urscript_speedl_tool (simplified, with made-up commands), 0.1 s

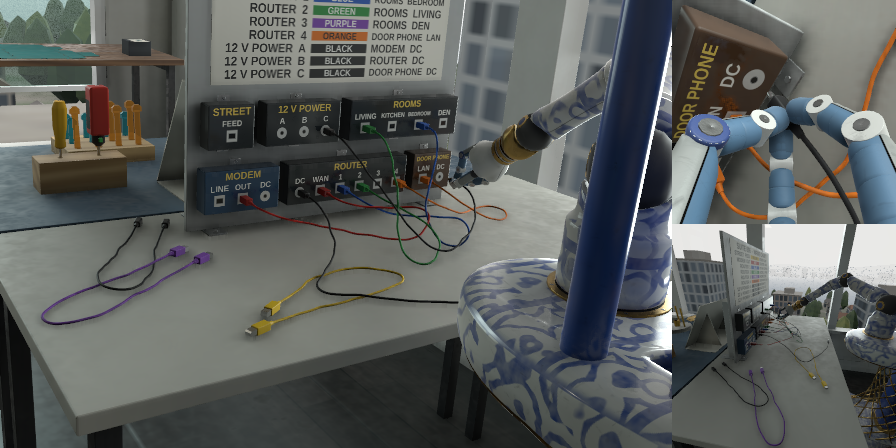R 306 431 1650, -42 60 68, 32 80 -51, 3, tips 0 -5 144, 11 4 146, -12 4 146. Base. Camera 1315, 2 32 95, 100 -7 0

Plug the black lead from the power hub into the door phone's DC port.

speedl(in_tool([-0.002, -0.003, 0.008, 0.00, 0.00, 0.00]), a=5)
rq_move(239)
set_thumb([0.000, 0.000, 0.000])
set_index([0.000, 0.000, 0.000])
set_middle([0.000, 0.000, 0.000])
set_base([0.000, 0.000, 0.00])
